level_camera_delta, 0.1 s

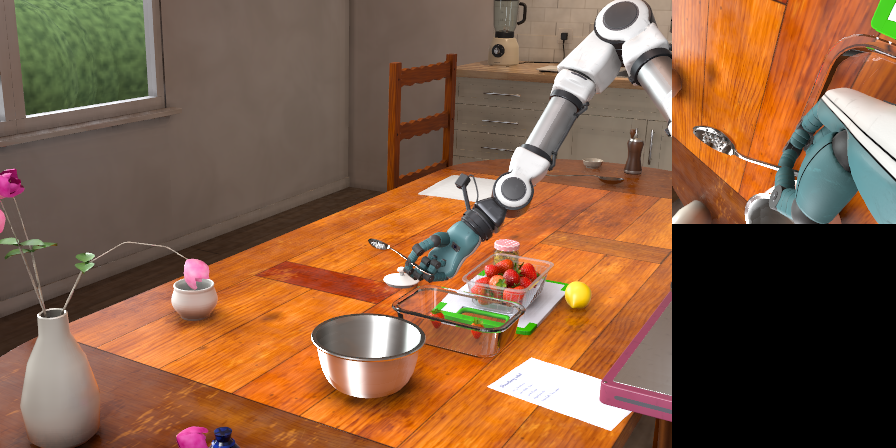R 127 499 1440, -81 6 -58, -17 92 34, 0, tips 18 38 105, 20 50 107, 7 45 62, -10 43 55. Camera 643, 0 28 96, 100 0 0

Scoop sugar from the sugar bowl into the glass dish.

R550500494499490499501t501511494i502490493m500500500r500500500
